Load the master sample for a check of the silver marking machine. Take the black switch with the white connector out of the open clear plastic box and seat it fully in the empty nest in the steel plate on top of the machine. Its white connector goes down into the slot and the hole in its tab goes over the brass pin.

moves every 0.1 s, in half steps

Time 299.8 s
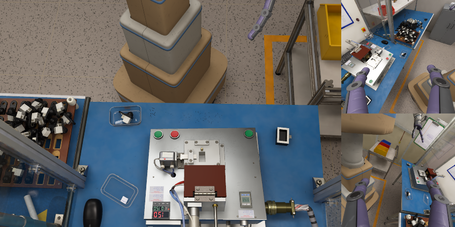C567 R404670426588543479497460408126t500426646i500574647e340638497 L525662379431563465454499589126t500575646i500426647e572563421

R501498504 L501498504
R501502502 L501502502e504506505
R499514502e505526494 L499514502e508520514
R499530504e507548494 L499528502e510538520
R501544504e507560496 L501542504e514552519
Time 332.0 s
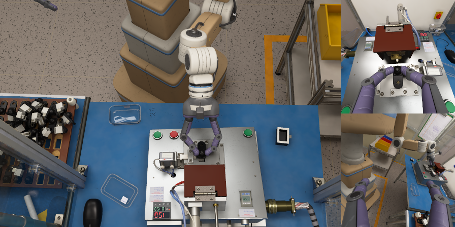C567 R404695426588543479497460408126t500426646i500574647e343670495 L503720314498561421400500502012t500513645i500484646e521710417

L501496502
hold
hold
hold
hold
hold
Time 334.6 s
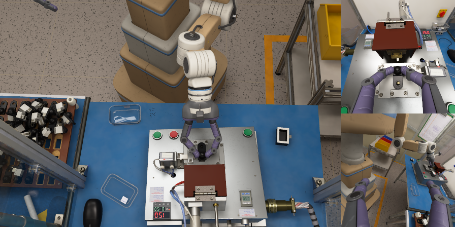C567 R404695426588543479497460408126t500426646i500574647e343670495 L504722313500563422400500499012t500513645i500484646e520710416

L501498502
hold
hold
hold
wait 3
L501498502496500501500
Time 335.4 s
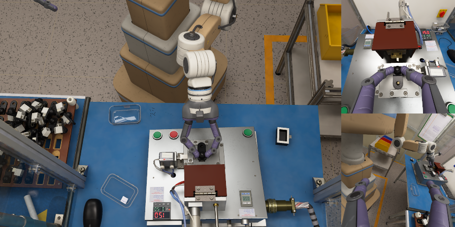C567 R404695426588543479497460408126t500426646i500574647e343670495 L504722313500562422400499499012t500513645i500484646e520710416

L501496504492502500500
L501496504489502499500
L499496504489502499500
L499496502490502501500
L501500502
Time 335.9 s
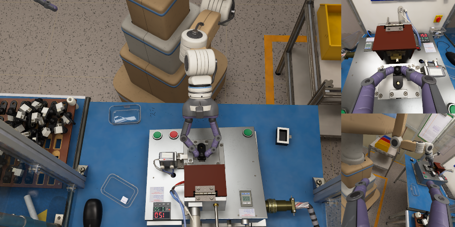C567 R404695426588543479497460408126t500426646i500574647e343670495 L503722313499556417400500501012t500513645i500484646e520712421

L500502500498500501500
L502504499
L500504500
hold
L501498502
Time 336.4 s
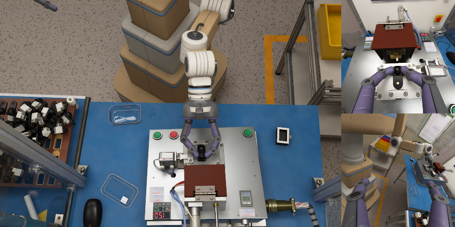C567 R404695426588543479497460408126t500426646i500574647e343670495 L503723313499556417400500501012t500513645i500484646e519712422

hold
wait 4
Lt500492497i500513495
L502496501t500499500i500501500
Lt500502500i500498500
Li500498500
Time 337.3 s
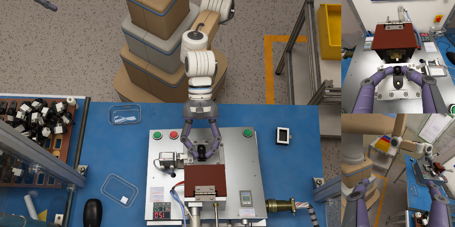C567 R404695426588543479497460408126t500426646i500574647e343670495 L503723313499556417400500501015t500515646i500483646e519712422

hold
hold
hold
L503494503
L504492505t500497501i500504501
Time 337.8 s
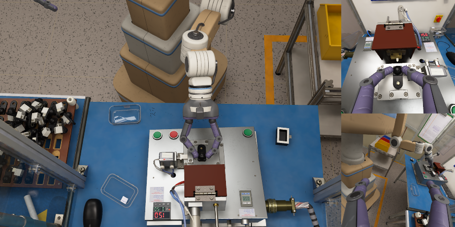C567 R404695426588543479497460408126t500426646i500574647e343670495 L504723313499556417400500501017t500516645i500482646e519712422

L504490507
Lt500500501i500501500
Lt500495497i500508496
Lt500489495i500516493
L502500501t500485492i500522490
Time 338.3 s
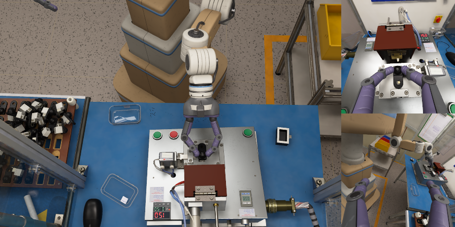C567 R404695426588543479497460408126t500426646i500574647e343670495 L504722313499556417400500501013t500514646i500484646e520712423

L502502501t500485493
L502502501t500485493i500522490
L502502499
L502504499
L501504502
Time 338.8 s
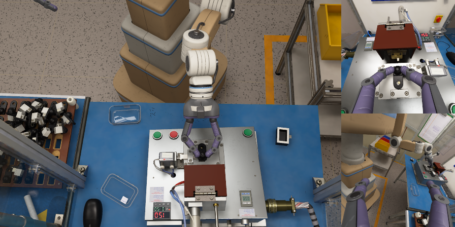C567 R404695426588543479497460408126t500426646i500574647e343670495 L504723313499555417400500501012t500513645i500484646e520712423

L502498501
hold
hold
L501498504
hold
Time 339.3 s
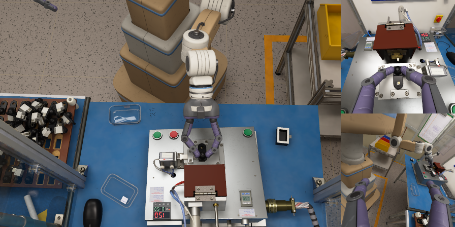C567 R404695426588543479497460408126t500426646i500574647e343670495 L504723313499556417400499501012t500513645i500484646e520712423

hold
L501494504t500487495i500519492
L502486508t500495498i500508497
L501480518t500501500i500499500
L503474530t500503500i500497500
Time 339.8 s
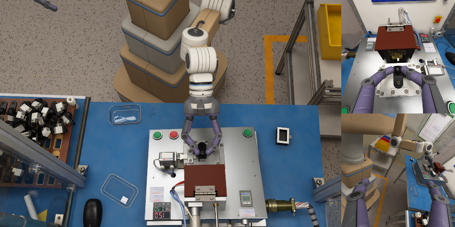C567 R404695426588543479497460408126t500426646i500574647e343670495 L504721315499556417400499501014t500514646i500484646e520712423

L503464547t500504500i500496500
L502456558t500508500i500494500
L501460558i500496500e475496486
L501464554e429492492
L499474540e408490500
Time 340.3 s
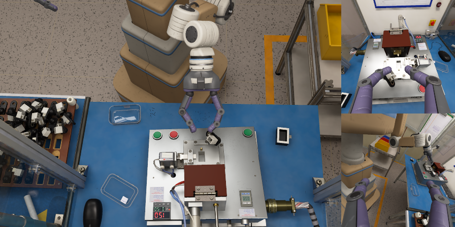C567 R404695426588543479497460408126t500426646i500574647e343670495 L504711328498555416400499501028t500523646i500478646e516712424

L500484527e418488504
L500492515e449490503
hold
hold
hold
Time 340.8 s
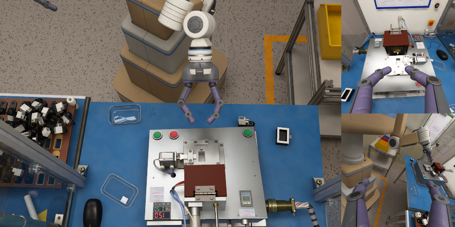C567 R404695426588543479497460408126t500426646i500574647e343670495 L504709332499556417400500501029t500523646i500478646e506710425

hold
hold
hold
hold
hold
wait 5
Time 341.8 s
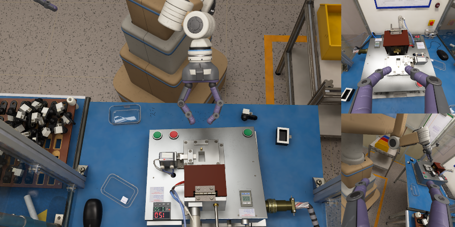C567 R404695426588543479497460408126t500426646i500574647e343670495 L504710332499556417400500501029t500523646i500478646e506710425

L515504510498498499500t500490500i500509500e516508526
L529512521493494498500t500498500i500503500e540516557
L543522531488490495500t500493498i500511497e587520583
L553530539484488494500t500496500i500504500e623512593
L564538541475486493500t500497501e642494598
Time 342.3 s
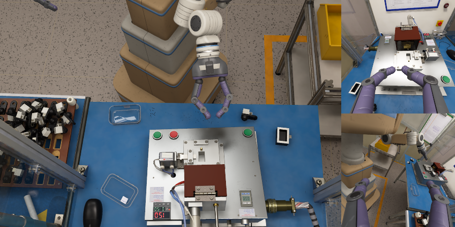C567 R404695426588543479497460408126t500426646i500574647e343670495 L514715338508548413400504493012t500515645i500486645e521713440

L573544543469486493500t500498501i500501502e639476596
L579548541465492494500t500497499i500505499e636456581
L584550536463500496500t500490496i500515494
L583548526466518499500t500497499i500504498
L576542517473536500500t500495498i500507497
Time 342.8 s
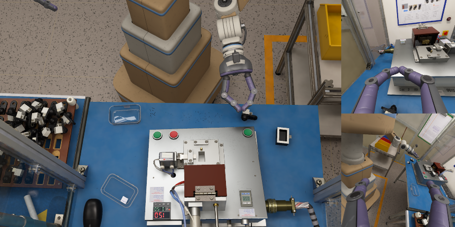C567 R404695426588543479497460408126t500426646i500574647e343670495 L534727346507520402400505494000t500509644i500494643e557701459

L565534508483548499500t500504502i500493503
L557528504489556497500
L546520499494560495500
L539516497496560493500
L534514496498560486500
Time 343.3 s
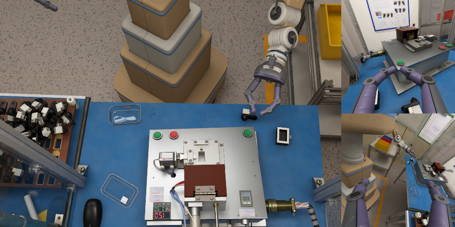C567 R405695426588543479497460408126t500426646i500574647e343670495 L546735347458513410411511544008t500513646i500488646e581683449

L532514495501560483500
L527512494504558480500
L524510495505558475500
L520508496507556473500
L517506495510554470500
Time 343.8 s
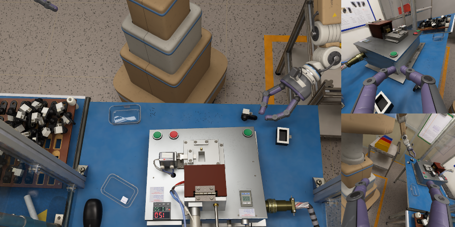C567 R405695426588543479497461408126t500426646i500574647e343670495 L552739346423530444449523583008t500513646i500488646e588672426

L515506495513550465500
L516508497515550460500
L511508501517546459500
L509506502519542459500
L507504502515530466500
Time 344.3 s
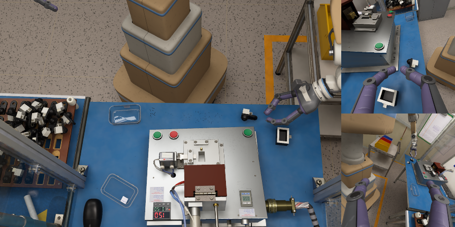C567 R405695426588543479497461408126t500426646i500574647e343670495 L556743346424563484494519598008t500513646i500488646e584658402

L507500504510518476500
L502500508508512483500
L500500508508512485500
L500500508508512485500
L500500506508510483500
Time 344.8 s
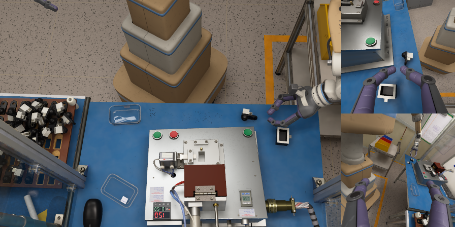C567 R405695426588543479497461408126t500426646i500574647e343670495 L557745346433574497508512599008t500513646i500488646e580654394

L501502510509510481500
L500502515509512481500
L498502515511514480500
L498504515509512483500
L496504514507508488500
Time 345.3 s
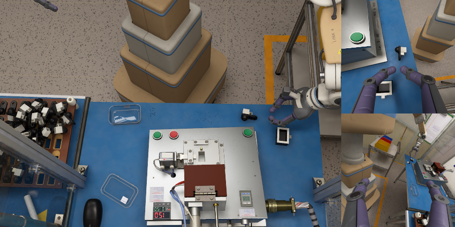C567 R405695426588543479497461408126t500426646i500574647e343670495 L558747349446584509518502598008t500513646i500488646e574654387

L498504513504504493500
hold
L497498505
hold
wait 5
L498496507
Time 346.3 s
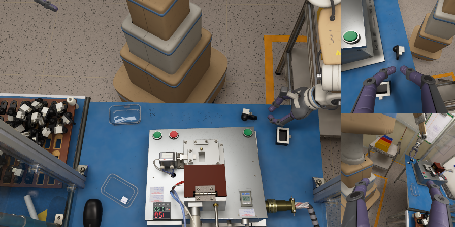C567 R405695426588543479497461408126t500426646i500574647e343670495 L558747350448585510520500598008t500513646i500488646e574654387

hold
hold
hold
L483508505500502500500
L467520508500504500500
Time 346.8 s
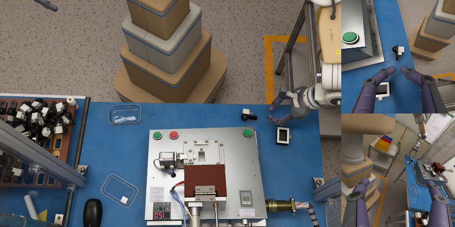C567 R405695426588543479497461408126t500426646i500574647e343670495 L557748350448585511520500598008t500513646i500488646e574654387

L459534510500504500500
L461538509
L471532509500502500500
L483520505
L489512505
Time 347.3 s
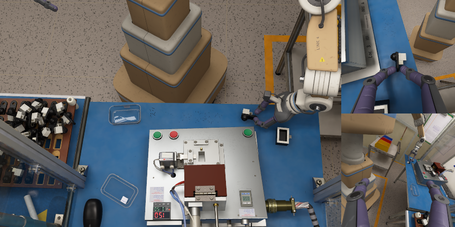C567 R405695426588543479497461408126t500426646i500574647e343670495 L549757351448585512523500597008t500513646i500488646e572659386

L491508505
hold
L497498503498500501500
hold
Lt500496500i500504500
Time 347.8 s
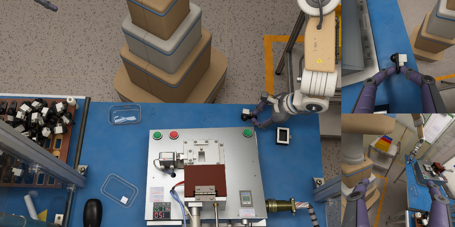C567 R405695426588543479497461408126t500426646i500574647e343670495 L547758352448585512523500597008t500513646i500488646e572660386

hold
Lt500496500i500504500
Lt500498499i500503499
Lt500494497i500510495
Lt500489494i500517491
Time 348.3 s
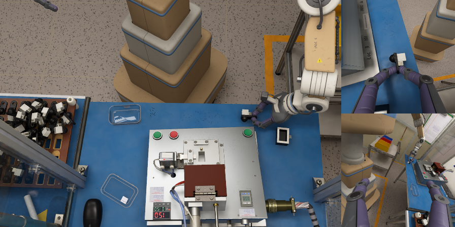C567 R405695426588543479497461408126t500426646i500574647e343670495 L548758352448585512523500597001t500509645i500491646e572660386

L499490504i500518491
L499476504t500489495
L501464504
L501460504
L499468502
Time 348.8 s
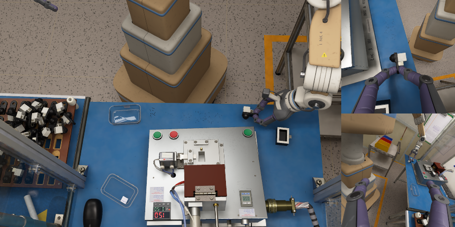C567 R405695426588543479497460408126t500426646i500574647e343670495 L548753352448585512523500597000t500508645i500492645e575655388

hold
hold
L499496504
hold
hold
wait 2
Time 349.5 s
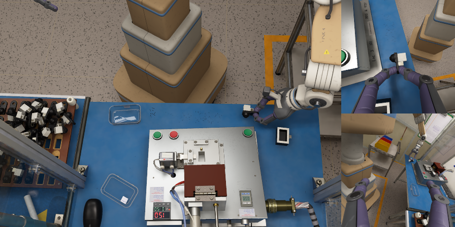C567 R405695426588543479497460408126t500426646i500574647e343670495 L548751352448585512523500597000t500508645i500492645e575654388

L499494502494506502500
L499490502488516503500
L499486504483526505500
L499484504477532507500
L499484504469540509500
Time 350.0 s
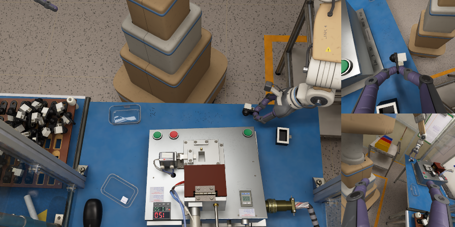C567 R405695426588543479497461408126t500426646i500574647e343670495 L548749352447584511538513592000t500508645i500492645e576652389

L498486507464548511500
L497486505462550511500
L497488505461550509500
L497488505461550509500
L499490504459550510500
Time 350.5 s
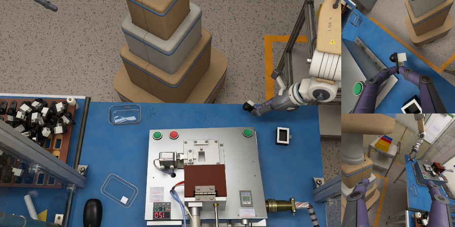C567 R405695426588543479497461408126t500426646i500574647e343670495 L547747352443582507570544557000t500508645i500492645e579648391

L499490504459550510500
L497490505459550508500
L497492505458548506500
L499494504458546506500
L497494505458546506500
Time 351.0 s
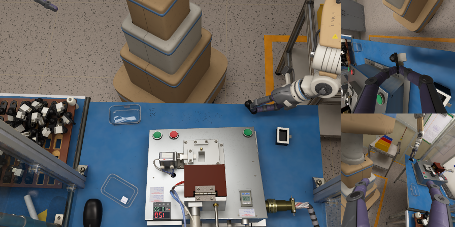C567 R405695426588543479497461408126t500426646i500574647e343670495 L547745352439580503580561501000t500508645i500492645e581645393

L497494505458548506500
L497494505456548507500
L497494503456546505500
L497494503456546505500
L499496502456546505500
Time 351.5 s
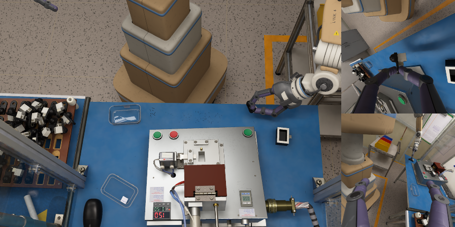C567 R405695426588543479497461408126t500426646i500574647e343670495 L546744352436577499565553446000t500508645i500492645e582644394

L499498504455546503500
L497498505455546503500
L497498505452546502500
L497502505452544502500
L497504505455542503500
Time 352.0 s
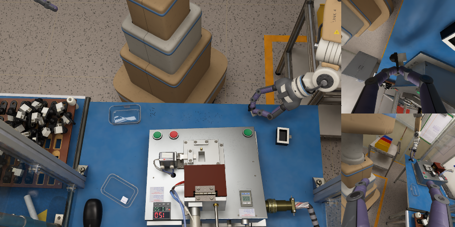C567 R405695426588543479497461408126t500426646i500574647e343670495 L545745353433574495532523408000t500508645i500492645e582645394

L497508505461538501500
L497514503469528501500
L497522503481516499500
L497524505492508500500
L499520504
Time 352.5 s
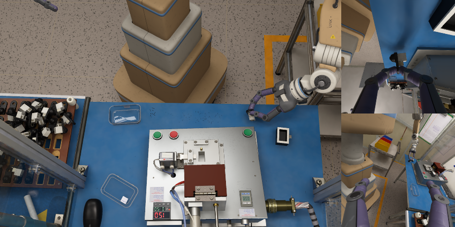C567 R405695426588543479497461408126t500426646i500574647e343670495 L544750353431572493510501401000t500508645i500492645e581650394

L501516502
L501512502499498498500
L503506503
L508504506
L512506507500500500500
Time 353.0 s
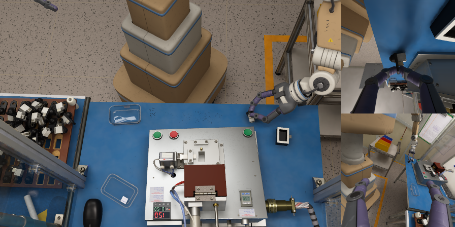C567 R404695426588543479497460408126t500426646i500574647e343670495 L545753353431572493510500401000t500508645i500492645e580653393

L514506506
hold
hold
hold
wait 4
L500502506
